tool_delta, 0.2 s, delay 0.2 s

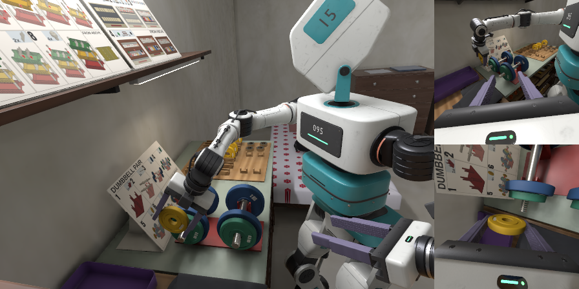R -191 507 603, -55 83 13, 81 56 -19, 93. L 202 410 428, -59 31 75, 78 0 62, 64. Base. Camera 695, -4 40 92, 99 10 0

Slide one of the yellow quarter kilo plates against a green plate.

R496549574501500500486 L500500500500500500500 B500500500
